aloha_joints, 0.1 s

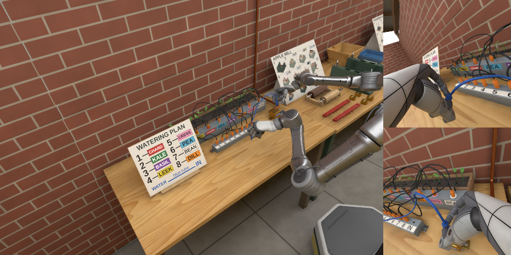R joints 50 27 -47 77 66 -45 55, 753 10 106, -22 73 -65, 97 13 -19, 2, tips 18 38 122, 19 63 124, 7 49 68, -11 46 60. L joints 18 39 -37 113 -22 -99 96, 609 377 119, 38 25 -89, -49 -76 -42, 1, tips 18 -38 122, 20 -63 124, 7 -49 67, -11 -47 60. Torso joints 763. Base. Camera -126 1153 1003, 70 -39 -60, -56 -82 -12
[0.309, 0.679, -0.642, 1.966, -0.381, -1.736, 1.668, 0.01, 0.018, -0.038, 0.122, 0.020, -0.063, 0.124, 0.007, -0.049, 0.067, -0.011, -0.047, 0.060, 0.877, 0.464, -0.814, 1.342, 1.160, -0.792, 0.968, 0.01, 0.018, 0.038, 0.122, 0.019, 0.063, 0.124, 0.007, 0.049, 0.068, -0.011, 0.046, 0.060, 0.763, 0.000, 0.000, 0.000]

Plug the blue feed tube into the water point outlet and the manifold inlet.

[0.312, 0.641, -0.633, 1.969, -0.407, -1.765, 1.703, 0.00, 0.020, -0.051, 0.117, 0.021, -0.051, 0.118, 0.007, -0.049, 0.067, -0.011, -0.046, 0.060, 0.838, 0.451, -0.808, 1.338, 1.133, -0.709, 0.919, 0.00, 0.021, 0.059, 0.112, 0.023, 0.043, 0.112, 0.007, 0.049, 0.068, -0.011, 0.046, 0.060, 0.763, 0.000, 0.000, 0.000]
